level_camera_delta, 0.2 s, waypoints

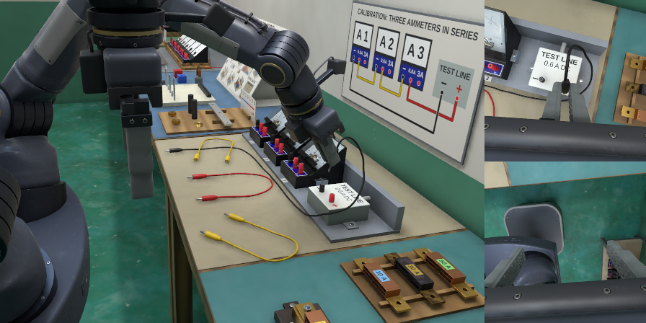R -105 196 440, 0 100 0, 28 0 -96, 110. L 173 330 781, 47 84 26, 45 2 -89, 10. Base. Camera 479, 1 40 91, 100 -3 0

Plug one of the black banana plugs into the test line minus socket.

R500500500500500500500 L496520526508498483491 B500500500
